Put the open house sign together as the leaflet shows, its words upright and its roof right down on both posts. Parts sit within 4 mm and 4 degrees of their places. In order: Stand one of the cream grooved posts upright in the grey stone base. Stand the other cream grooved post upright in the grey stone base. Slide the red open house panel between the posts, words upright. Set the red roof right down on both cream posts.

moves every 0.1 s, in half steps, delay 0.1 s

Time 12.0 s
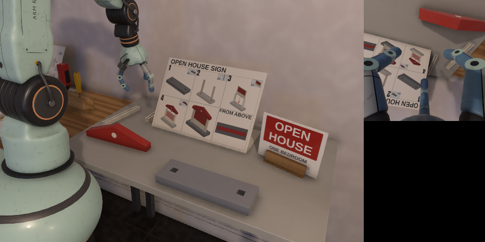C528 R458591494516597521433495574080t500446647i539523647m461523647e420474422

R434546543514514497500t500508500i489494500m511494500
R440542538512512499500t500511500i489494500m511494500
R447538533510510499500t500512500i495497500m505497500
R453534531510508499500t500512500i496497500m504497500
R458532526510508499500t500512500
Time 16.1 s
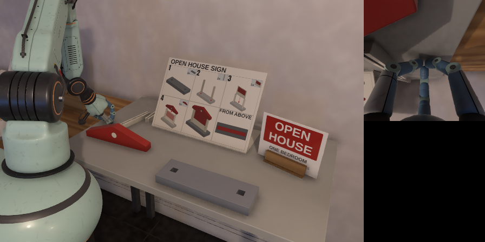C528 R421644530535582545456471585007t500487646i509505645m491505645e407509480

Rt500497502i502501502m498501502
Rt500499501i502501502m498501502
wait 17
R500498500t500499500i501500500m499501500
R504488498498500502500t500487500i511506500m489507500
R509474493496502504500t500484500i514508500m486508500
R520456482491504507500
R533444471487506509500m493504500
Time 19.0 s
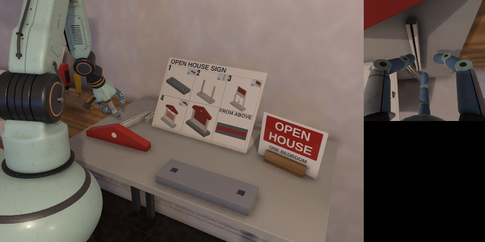C528 R432627520528590533464478590042t500471647i525514647m475514647e417492463

R502498498498500500500
R500500500
hold
hold
R502508498
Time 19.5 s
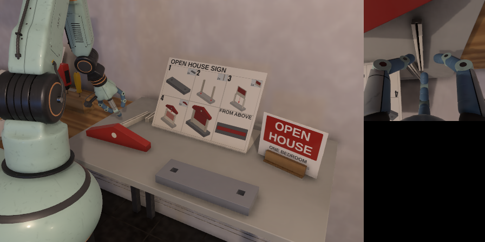C528 R432627519528591532463479591042t500471647i525514647m475514647e417492462

R506516495
R507530493
R509540491
R512546495
R512546499
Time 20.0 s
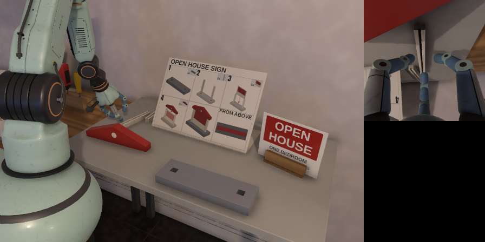C528 R434634518528591532464479591042t500471647i525514647m475514647e419497469

R512540503
R511530507
R507520507
R502510504t500506500i494497500m506497500
R500506502t500512500i489494500m511494500
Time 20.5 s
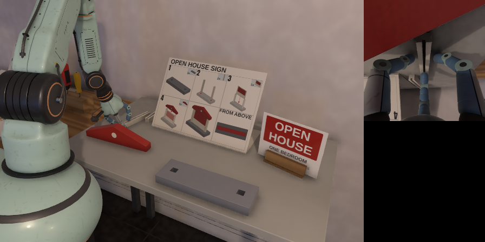C528 R437643519528591532464479591042t500471647i525514647m475514647e421503474

Rt500512500i489494500m511494500
R500506500t500511500m512493499
R500510500t500500499i494497499m509495498
R500512500498498502500t500499499i499499499m509495498
Rm510494498
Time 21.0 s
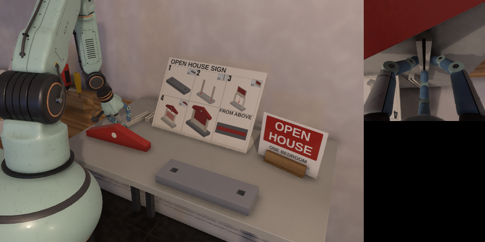C528 R437642519528590533463478590027t500480647i516509648m478512649e421503474

hold
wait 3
Ri498498499m507497497
Rt500505498i494496497m511495495
Rt500507497i491494495m514493493
R500510498m514493495
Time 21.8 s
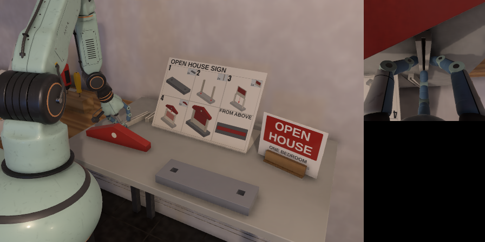C528 R437642520528590534463478590026t500480646i515509647m478512648e421503474

R500500498i492495496
R502488500
R505466506
R509442511t500505498i495495497m501500500
R516432517i496494497m497502501
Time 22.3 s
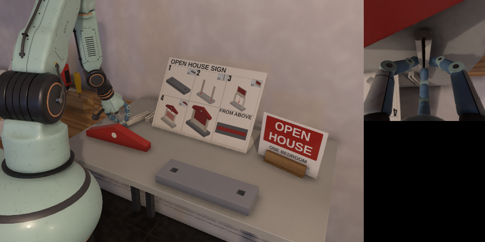C528 R438637521527590533463478590016t500481646i513510646m490506644e421498469

R521432524t500503499i499495499m499501501
R525434532498500500500
R530440535496500502500
R534446539492500505500
R534450543491500507500
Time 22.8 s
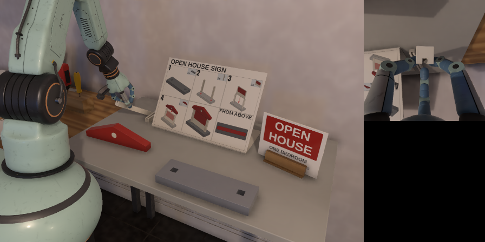C528 R445619528526591531463479591018t500480646i514509647m488507645e423490459

R532454543491500509500
R532454541491500509500
R525454532493500507500
R514456523494498505500
R507462511496498502500
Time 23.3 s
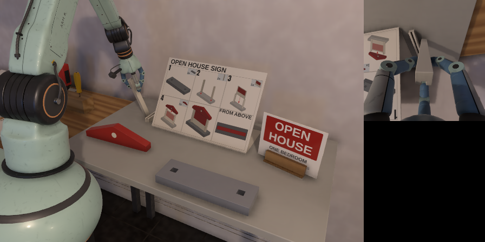C528 R453606538520595524465484592017t500480646i514509647m489507645e426490459

R502474504
R500486500
hold
hold
R503490494498506500500
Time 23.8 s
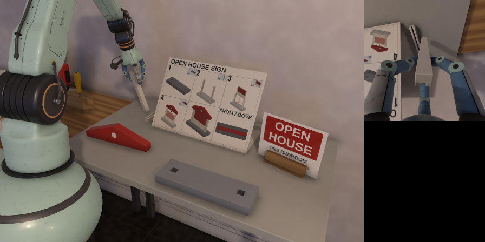C528 R454601539519595523464485592017t500480646i514509647m489507645e426489457

R507478485496510502500t500506498i495493496m503498498
R514468475494516505500i494492496
R518462460492522505500t500507497i493492496m504498498
R525460445491528507500
R532462435489532507500t500508497i493492496m502499499
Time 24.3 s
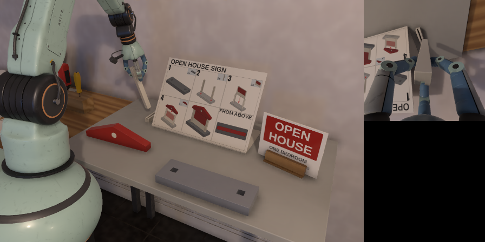C528 R457594532519597516479488597014t500481646i514509646m492505643e426485450

R535468428488534505500t500509496i491490494m503498498
R537476424486534503500t500510495i490489493m504497497
R536484420486536503500t500511495i488488492m505497497
R536490420486536501500t500512494i487486491m505497497
R538496418486536501500t500513494i486485490m505497497
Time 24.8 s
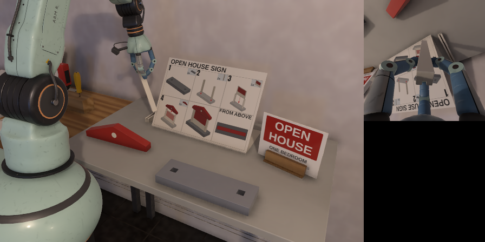C528 R466587511516599500511498599009t500482646i512510646m497502640e427481441

R538498420486534499500
R540502418486534497500i488484491
R538506418486536497500t500514494i489483491
R538510418485536495500
R538512418485534493500
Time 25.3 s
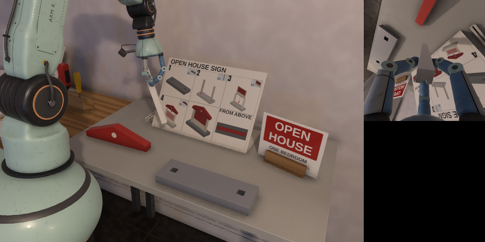C528 R476588487514598483543510590007t500482646i511510646m498501639e429479436

R538516422485532493500
R538520422485534493500i490482491
R537524424485534491500
R535526424487532489500
R529526433487528489500
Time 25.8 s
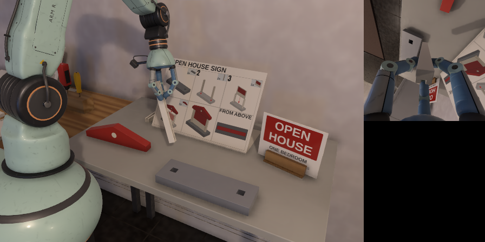C528 R486593465512593466570516570007t500482646i512509646m499501639e434480435

R525524445489524491500
R520522458491518493500i490481490m502500499
R517518466493514493500
R512514477493510495500t500512494i492483492m499502500
R507508487496506498500t500510495i494486494m497503502
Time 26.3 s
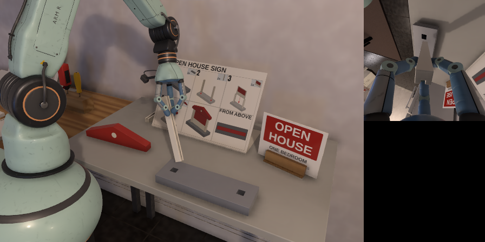C528 R492599452511590457583516554008t500481646i512509646m499501639e439483437

Rm497502502
R500502498t500509496i496489496m496502503
Rt500508497i497491497m496502503
hold
hold
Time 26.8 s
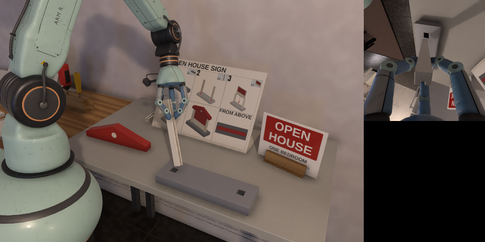C528 R493600451510589456584516552013t500481646i514509647m494504642e440483438

R500502500500500502500i495492496m499500500
R502504500500500504500
R502504498501500506500
R502504498503500508500
R502504498503500508500
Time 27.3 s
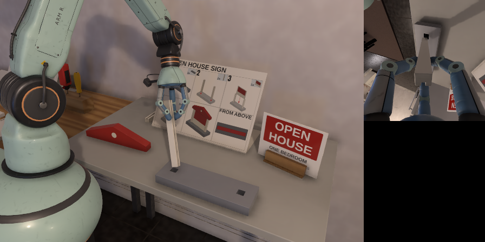C528 R493600450507590456583519552014t500481646i515509647m493504643e441483438

R502506498501502506500
R502508498500502504500
R500510498500500502500
R498512498
R498514500
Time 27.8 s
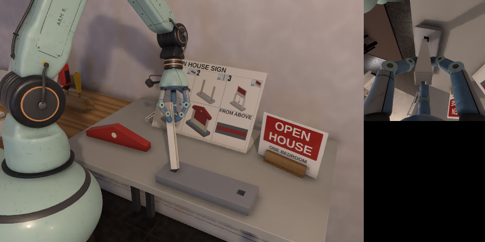C528 R493603450503590457583522552014t500481646i515509647m493504643e443485439

R496510504
R495504509
R494500505504500500500
R498498500508500501500
R503496490514500503500
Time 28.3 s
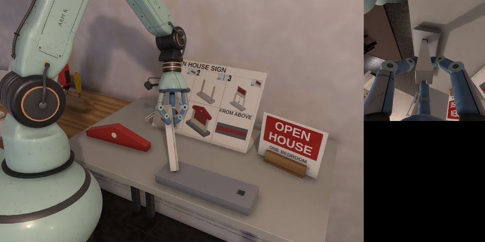C528 R492604451503591459583521552014t500481646i515509647m493504643e443484439

R508494479519500506500
R509492471523500508500
R511492465527500507500
R510494461529500505500
R510498461527500505500
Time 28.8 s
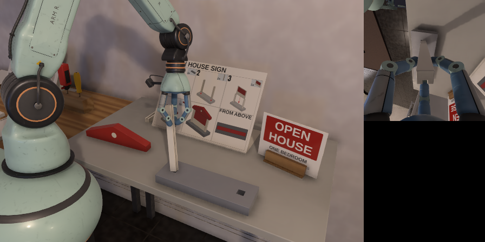C528 R494603444498598478582514556013t500482646i515509647m493504643e440480428

R510502459527500507500i492490495m502499499
R510508459525500506500t500508496i490488494m503498498
R511514465519500504500t500510495i489487493m505497497
R510514475512500503500t500507497i495491497m499501501
R505508485m497502502
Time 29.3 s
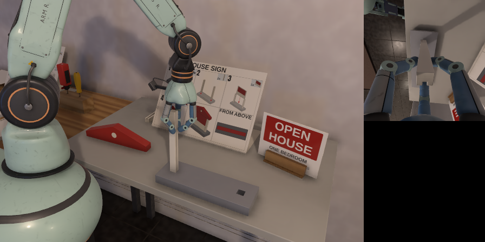C528 R496604435493600500581505558010t500481646i513509646m496502641e442479422

hold
Ri495491496m498501501
R500500502
hold
R500508500
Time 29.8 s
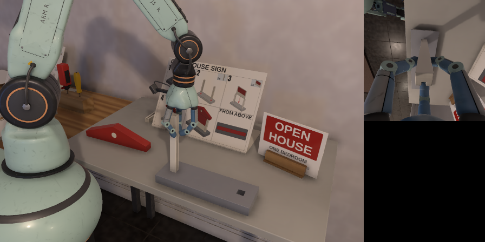C528 R496605434493600501581505558013t500481646i514509647m493504643e442479422

R500514500t500506498i496494497
R500512500t500502499i499498499
R500506500t500499500i501500500m499501500
Rt500497500i503501500m497502500
Rt500495500i505502500m495503500
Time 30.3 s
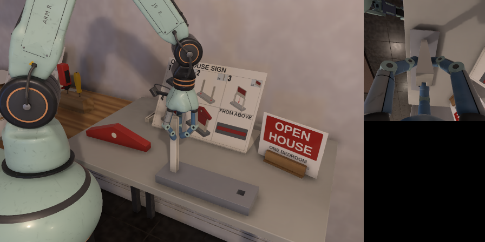C528 R496607434493600501581505558016t500480647i515510647m492505643e444480423

Rt500485500i515508500m484509503
Rt500488500i512507500m483509503
Rt500493500i509505500m486508503
Ri503501500m492504502
R500496500t500501500m496502501
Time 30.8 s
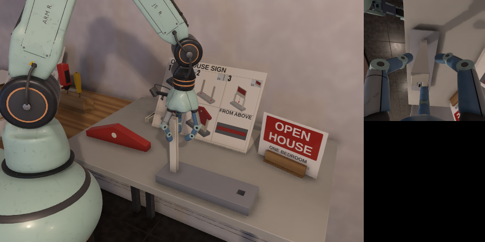C528 R496607434493600501581505558047t500467647i528517647m475514646e444480423

R500488500
R500476500
R500462500m499501500
R500448502
R498438504
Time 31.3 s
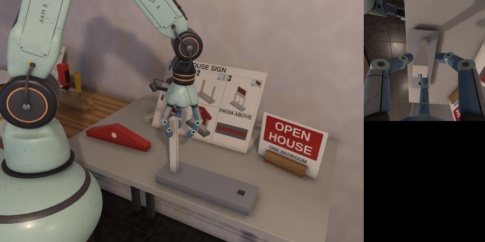C528 R496601434494600501581504558049t500467647i528516647m472516647e438477421

R493434513500500500500
R485432532m499500500
R473432553500502498500t500499500
R465432574500502496500
R458434587500502496500
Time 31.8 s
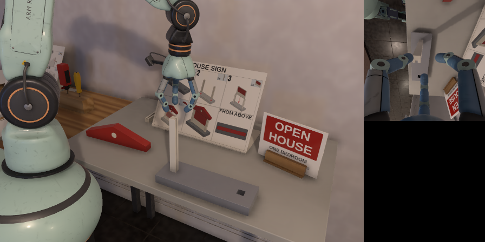C528 R492582443496600501582503557050t500467647i528516647m471516647e424474418

R455434595500504496500
R449442594500504496500
R443458590500504496500
R432480585500502498500
R424506582500502498500
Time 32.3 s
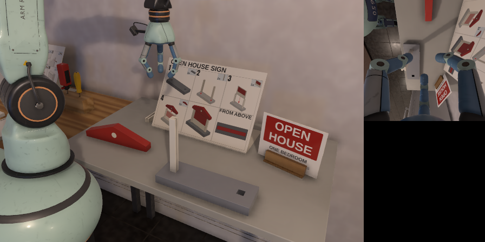C528 R478567468501600499584500554050t500466647i528516647m471516647e417473416

R417528579500502498500
R415544579
R420554582500500500500
R424558586500500498500
R431560593500502498500
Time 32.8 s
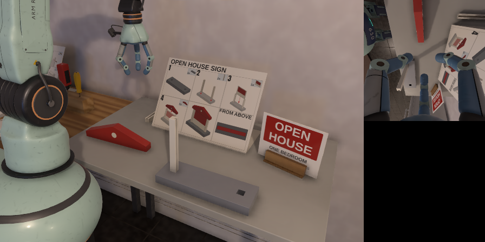C528 R457577490504600498584498554050t500466647i528516647m471516647e421475425

R442562598
R452566601500500498500
R464568604
R477570607502502498500
R491570607502502498500
